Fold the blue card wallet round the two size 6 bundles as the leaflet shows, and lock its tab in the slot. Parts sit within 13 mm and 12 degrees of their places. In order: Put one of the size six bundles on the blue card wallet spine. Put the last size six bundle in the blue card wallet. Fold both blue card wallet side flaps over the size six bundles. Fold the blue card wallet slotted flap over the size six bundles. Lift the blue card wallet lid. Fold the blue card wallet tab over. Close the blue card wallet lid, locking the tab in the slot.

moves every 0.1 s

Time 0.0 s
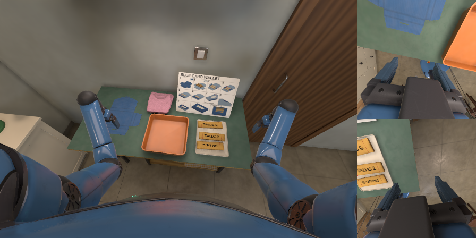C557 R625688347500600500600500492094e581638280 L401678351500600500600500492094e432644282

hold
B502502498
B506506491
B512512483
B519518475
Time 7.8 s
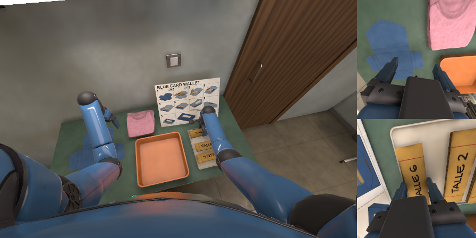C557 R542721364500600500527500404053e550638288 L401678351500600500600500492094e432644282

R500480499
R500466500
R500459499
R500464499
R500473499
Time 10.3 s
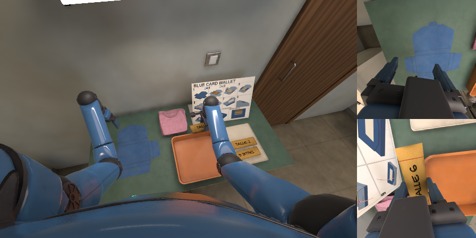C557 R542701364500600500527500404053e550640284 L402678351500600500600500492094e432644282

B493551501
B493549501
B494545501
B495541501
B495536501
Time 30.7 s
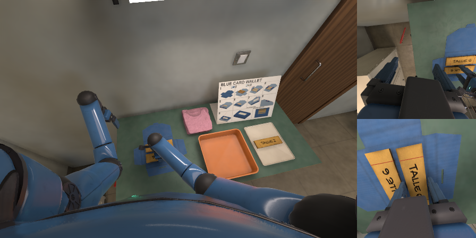C557 R472719322500600501521500402058e527643266 L402678351500600500600500492094e432644282

R500477500
R500484500
R500494500
hold
hold
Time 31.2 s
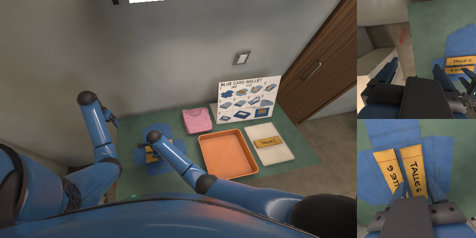C557 R472713322500600501521500402058e528644266 L401678351500600500600500492094e432644282

R500501500 L500500500
R500503500 L500502500
R500505499e501506500 L500505500e500506500
R500505500e501508499 L500506499e500508500
hold
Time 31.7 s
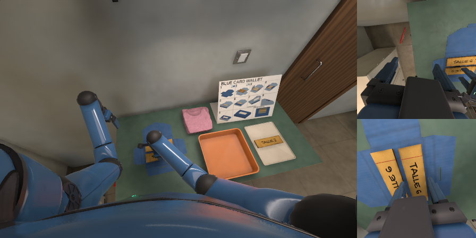C557 R472713322500600501521501402058e528644266 L401678351500600500600500492094e432644282

hold
hold
hold
R504497500500496500460 L500500500501500501460
R508494501500492500460 L500500501502500501460
R512491502500487500460 L501499500502500500460
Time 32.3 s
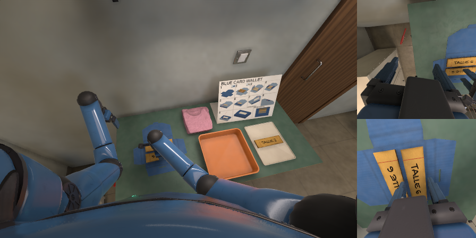C557 R474712322500600501527500404058e529644265 L401678351499600501600501492094e432644281

R514489503500484500500
R516488504500482500460 L500500500500500500460
R517489504500482500466 L500500500499500500460
R517490504499482500500 L500500500500500500460
R517492504499482499500 L500500500500500500460
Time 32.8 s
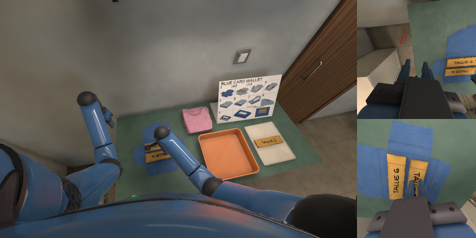C557 R482706324500600500557500418004e534646263 L401678351500600502600501492025e432644281

R518494504500482499500
R519495504500482500500
R519497505500482500500
R520498505500482500500
R520499504500482500500
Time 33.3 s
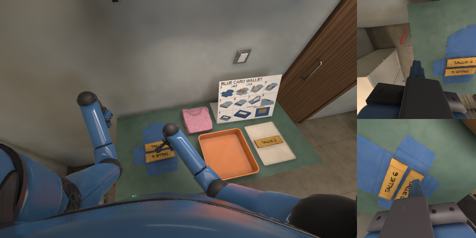C557 R493704327500600500582500442000e539648261 L401678351500600502600500492000e432644281

R520499504500482500500 L501501498
R519500505500483499500 L506506491499499500500
R519501505500483499500 L512513483498497499500
R519503504500482500500 L518521474499496499500
R519504504500482500500 L523527467500496500500
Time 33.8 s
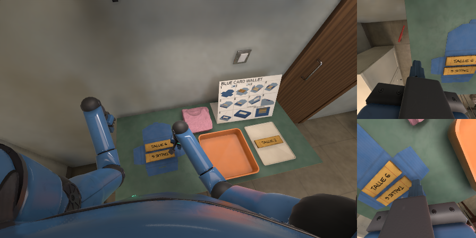C557 R503704329500600500596500473000e543649259 L406684344501600500600499496000e436647274

R518505504500482500500 L525530464500495500500
R517507503500482500500 L525530463500494500500
R516510503500482500500 L524531464500494500500
R515512504500482499500 L524532465500495500500
R514513504500482499500 L523533466500495500500
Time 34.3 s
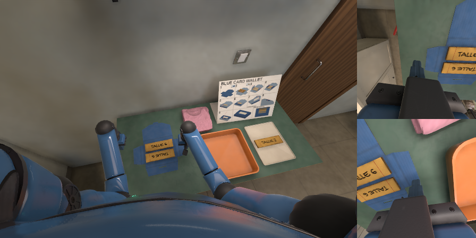C557 R512709331500600499600500507000e545649259 L420701325500600500600500506000e446652250

R513513503500483500500 L522534468500495500500
R511512502500486500500 L517529474500496500500
R508510502500490500500 L512523482500497500500
R504513501501494500500 L506520491
R501516500 L502518497
